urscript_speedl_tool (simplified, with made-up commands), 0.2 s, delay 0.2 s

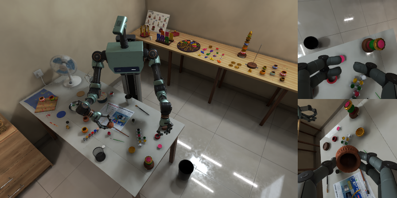R -357 1138 828, 73 67 -12, -62 59 -52, 37, tips 0 -27 145, 12 28 146, -12 27 146. L 75 1183 748, -5 91 -42, -81 -28 -52, 20, tips 0 19 129, 12 -18 130, -12 -18 130. Base. Camera 1377, -3 72 69, 100 3 0

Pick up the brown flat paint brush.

right: speedl(in_tool([-0.007, 0.005, -0.011, 0.01, 0.01, 0.00]), a=5)
right: rq_move(210)
right: set_thumb([0.000, 0.000, 0.000])
right: set_index([0.000, 0.000, 0.000])
right: set_middle([0.000, 0.000, 0.000])
left: speedl(in_tool([-0.008, 0.010, -0.008, 0.01, 0.01, 0.01]), a=5)
left: rq_move(213)
left: set_thumb([0.000, 0.000, 0.000])
left: set_index([0.000, 0.000, 0.000])
left: set_middle([0.000, 0.000, 0.000])
set_base([-0.093, -0.222, -0.30])
